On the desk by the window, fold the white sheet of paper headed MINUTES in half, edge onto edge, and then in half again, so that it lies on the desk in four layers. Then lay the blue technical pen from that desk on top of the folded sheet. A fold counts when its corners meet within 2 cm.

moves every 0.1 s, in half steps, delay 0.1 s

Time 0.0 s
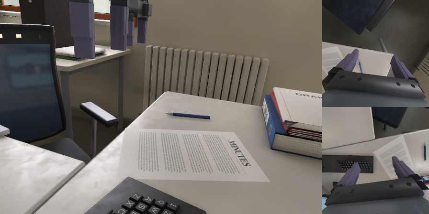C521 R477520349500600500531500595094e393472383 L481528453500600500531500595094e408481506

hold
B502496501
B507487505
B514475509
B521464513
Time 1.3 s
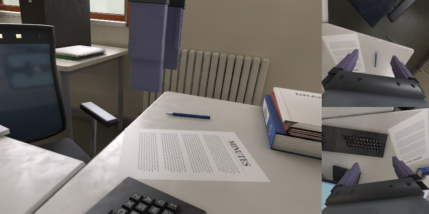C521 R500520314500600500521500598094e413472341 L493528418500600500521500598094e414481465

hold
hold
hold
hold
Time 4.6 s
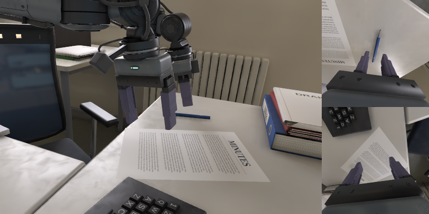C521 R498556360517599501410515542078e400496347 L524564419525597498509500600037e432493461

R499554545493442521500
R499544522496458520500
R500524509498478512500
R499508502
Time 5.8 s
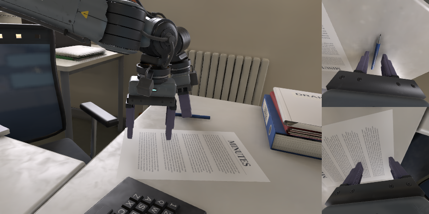C521 R497569371500600500400500495075e415490349 L524574419525597498509500600037e434492459

hold
L500500500500502500471
hold
L499500502500500500500
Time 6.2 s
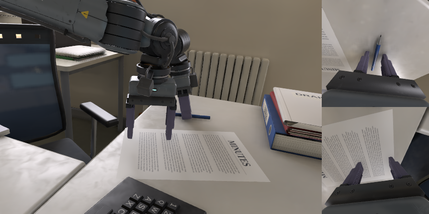C521 R497569371500600500400500495075e415490349 L525575419526597498509500600037e434492459

hold
hold
hold
hold
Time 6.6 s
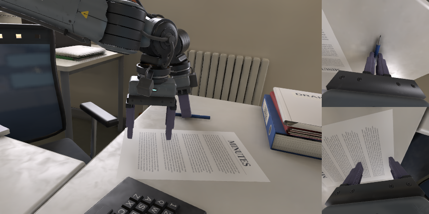C521 R497569371500600500400500495075e415490349 L524575419526597498509500600010e434492459

hold
L500500500500500500497
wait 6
L502484505
L507466517
L516464545
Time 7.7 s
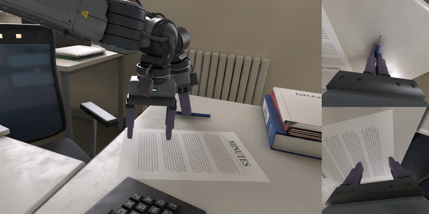C521 R497569371500600500400500495075e415490349 L525572420526597498510500600009e433492459

L525474572
L527500585
R500504500 L526526578
R500520500 L516534547
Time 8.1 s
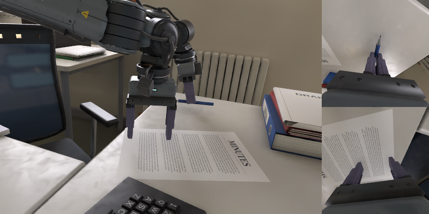C521 R497569371500600500400500495075e415490349 L530570435525597498509500600009e433493465

R500536500500502500500 L506528519500500500519
R498536499 L502516505
R500524500
R500512504500490500500
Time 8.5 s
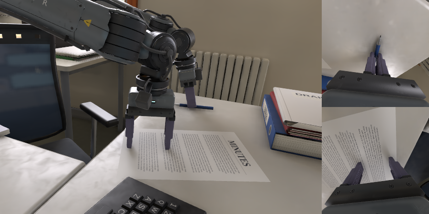C521 R498575371500600500400500496075e417488349 L531574440525597498510500600013e435492466

R492510507500480500500
R484510509500470500500
R479510509500462500500 L496498500497498496500
R476510510500456500500e488508493 L494480499491494484500
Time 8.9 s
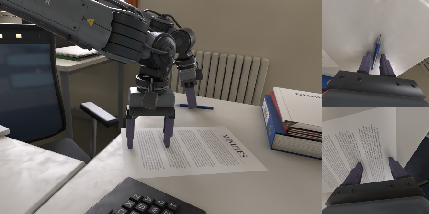C521 R497575373500600500402500479075e418488348 L532574440526597498509500600028e435492466

R473510508500454500500 L486462497481488467503
R470510509500452500500 L462446495469480456500
R470510509500450500500 L441436491459474453510
R471510507500450500500 L418442488452470458500
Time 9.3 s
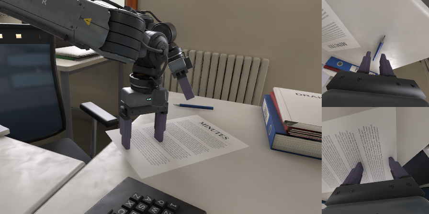C521 R493575375500600500415500447075e417489347 L527565439550585486500516599028e418498469

R474510506500450500500 L402454488448468465517e336496480
R473510508500450500500 L391470487445468475500
R471510507500452500500 L388482485442468480507
R474510506500454500500 L386496484443468487500e381462485
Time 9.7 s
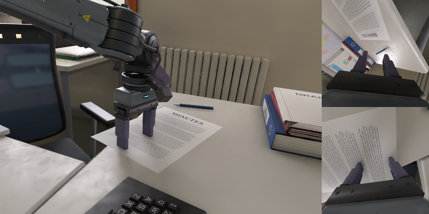C521 R489575377500600500440500420075e417489344 L506556436573563472485554583051e383498465

R475510505500458500500 L384508483443468492504e399462507
R479510505502466501500 L389520483443468496500e416464516
R482510504501474503500 L394534481445470500500e436468518
R486510501500486500500 L410550481451472503500e464480512
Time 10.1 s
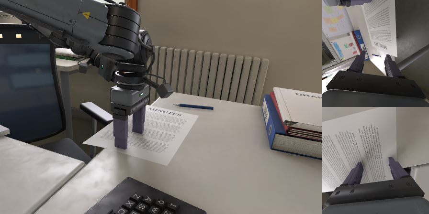C521 R486575378500600500465500406075e417489341 L482558432583546468472583548056e360490465

L429562484455474503500e491494509
L458560489465480502500e510506499
L485550494477486501500
R494510499 L497528496487492502500
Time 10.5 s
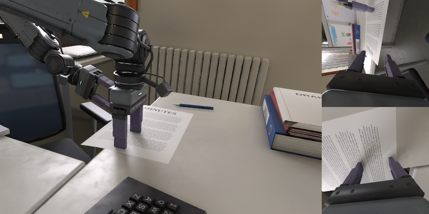C521 R485575379501600500469500405075e416489341 L469570429588538471465593516056e357488466

hold
hold
hold
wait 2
L497502501
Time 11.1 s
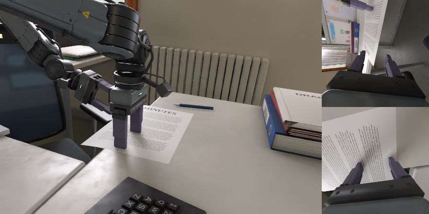C521 R485575379500600500469500405075e416489341 L469573429588538471464593512056e359489464

L496502503
hold
hold
hold
L516502495
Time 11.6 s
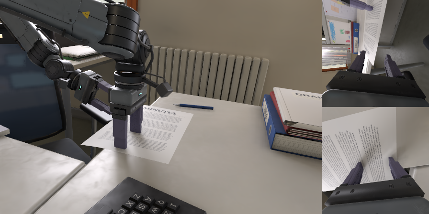C521 R485575379500600500469500405075e416489341 L469573429588538471464593512056e359489465

L536504488
L562506481
L574508476500500500460
L568506480500500500460
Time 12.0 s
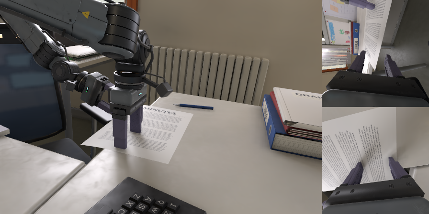C521 R485575379500600500469500405075e416489341 L477574427588537471464593512056e365492463

L544504485500500500460
L519504494
L504502497499500502460
L497500501499500502468
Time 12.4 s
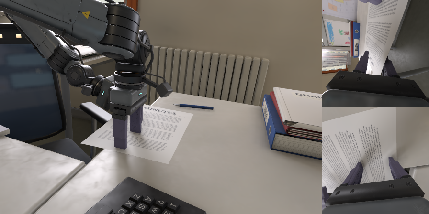C521 R485575379500600500469500405075e416489341 L488575424588537471465593512032e374495460

R492508498500500500490 L497500501
R489502487499500502490
R483494473499500502490
R473488449497500501500
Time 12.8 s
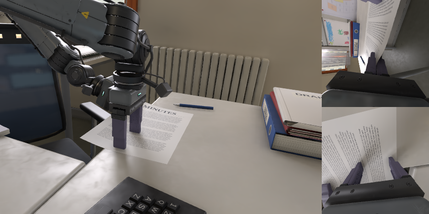C521 R484575378500600500469500405074e416489340 L488575424588538471464593511006e374495460

R466488432497500501503
R464496424497500501500
R467506427497500501500e460506460
R476512448e471504473
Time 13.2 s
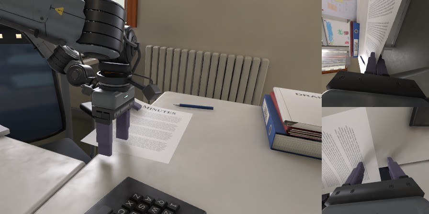C521 R477573364500600498469498405068e408491332 L488575424588538471464593511006e374495460

R486514472
R497508489
R498506495497500501500
hold
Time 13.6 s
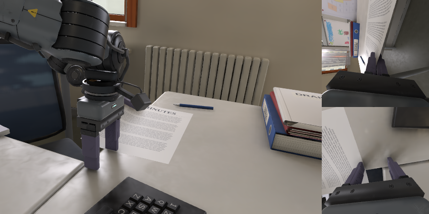C521 R474575357500600498469498405068e404492327 L488575424588538471464593511006e374495460

hold
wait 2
L500490500517500493500
L500480500534500487500e489496503
R500506496 L500472496549500481500e490498506
